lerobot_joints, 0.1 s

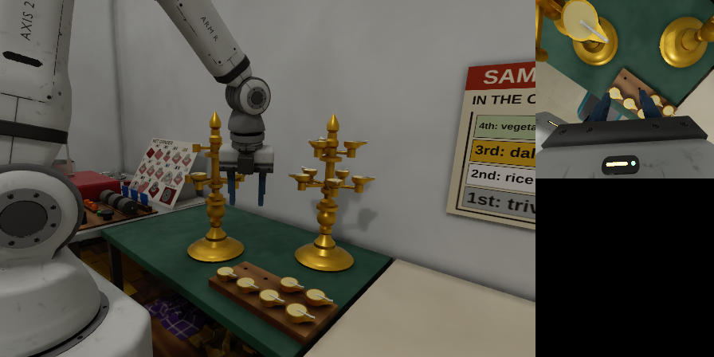R joints 10 4 132 15 37 -59, 438 -32 197, 16 13 -98, 61 -79 -1, 52. Torso joints 449. Camera -26 -438 369, 78 59 -20, 61 -79 3
{"j1.pos": 10.1, "j2.pos": 3.8, "j3.pos": 132.2, "j4.pos": 15.2, "j5.pos": 37.2, "j6.pos": -59.1, "grip.pos": 47, "t1.pos": 449.1}

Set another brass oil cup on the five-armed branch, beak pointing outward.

{"j1.pos": 16.4, "j2.pos": 9.6, "j3.pos": 131.9, "j4.pos": 18.2, "j5.pos": 34.3, "j6.pos": -75.6, "grip.pos": 47, "t1.pos": 449.1}
